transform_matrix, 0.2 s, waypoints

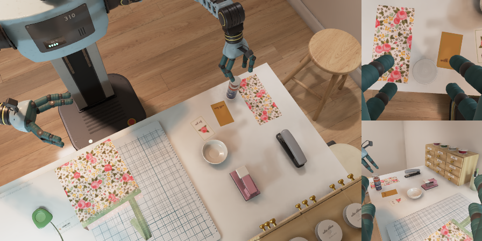R 437 -106 363, 51 85 -11, 86 -52 1, 112, tips 19 -66 131, 19 66 131, -19 66 131, -19 -66 131. L 445 495 178, 44 2 -90, 5 -100 0, 60, tips 19 38 131, 19 -38 131, -19 -38 131, -19 38 131. Camera 925 0 1235, -35 19 -92, 47 89 1
right matrix: 0.051 0.856 0.514 0.437 0.099 -0.516 0.851 -0.106 0.994 0.007 -0.111 0.363; gripper: 0.112; thumb: 0.019 -0.066 0.131; index: 0.019 0.066 0.131; middle: -0.019 0.066 0.131; ring: -0.019 -0.066 0.131
left matrix: 0.899 0.051 0.436 0.445 0.046 -0.999 0.021 0.495 0.436 0.001 -0.900 0.178; gripper: 0.060; thumb: 0.019 0.038 0.131; index: 0.019 -0.038 0.131; middle: -0.019 -0.038 0.131; ring: -0.019 0.038 0.131

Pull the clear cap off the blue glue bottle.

right matrix: 0.050 0.857 0.513 0.437 0.098 -0.516 0.851 -0.106 0.994 0.008 -0.110 0.363
left matrix: 0.908 0.064 0.415 0.444 0.057 -0.998 0.029 0.497 0.416 -0.002 -0.909 0.172
